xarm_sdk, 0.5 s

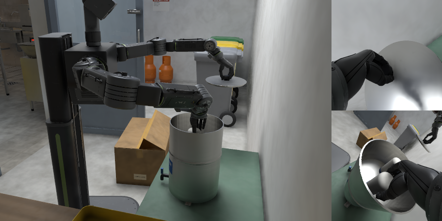R 478 -231 296, 0 -2 -100, 12 99 -2, 56, tips 13 5 105, 17 73 105, 3 74 106, -10 73 102, -23 73 92. L 705 287 387, 0 0 -100, -97 26 0, 18, tips 12 -23 104, 18 -55 105, 4 -53 105, -10 -48 102, -23 -50 92. Base. Camera 347 -1241 772, 2 94 -35, 100 -1 1
right.set_servo_cartesian([478.0, -231.3, 295.6, -178.8, 0.1, 173.4])
right.set_gripper_position(587)
right.move_thumb(12.7, 5.1, 104.7)
right.move_index(17.3, 73.0, 105.5)
right.move_middle(3.2, 73.8, 105.8)
right.move_ring(-10.1, 73.1, 102.1)
right.move_little(-22.7, 73.1, 91.6)
left.set_servo_cartesian([704.9, 286.6, 387.3, -179.8, -0.2, -105.1])
left.set_gripper_position(192)
left.move_thumb(12.3, -23.0, 104.3)
left.move_index(17.6, -54.7, 105.3)
left.move_middle(3.5, -53.0, 104.7)
left.move_ring(-10.4, -48.2, 102.3)
left.move_little(-23.3, -49.5, 91.8)
base.move(0.0, 0.0, 0.0)

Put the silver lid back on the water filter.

right.set_servo_cartesian([477.7, -227.4, 292.0, -180.0, -0.2, 230.4])
right.set_gripper_position(589)
right.move_thumb(12.8, 5.2, 104.7)
right.move_index(18.1, 73.0, 105.5)
right.move_middle(3.0, 74.5, 105.8)
right.move_ring(-10.1, 73.3, 102.1)
left.set_servo_cartesian([705.3, 287.1, 388.1, -179.8, -0.2, -105.1])
left.set_gripper_position(30)
left.move_thumb(13.2, -36.8, 100.6)
left.move_index(16.9, -43.7, 102.3)
left.move_middle(3.6, -50.6, 104.0)
left.move_ring(-10.4, -48.1, 102.3)
left.move_little(-23.3, -50.2, 91.8)
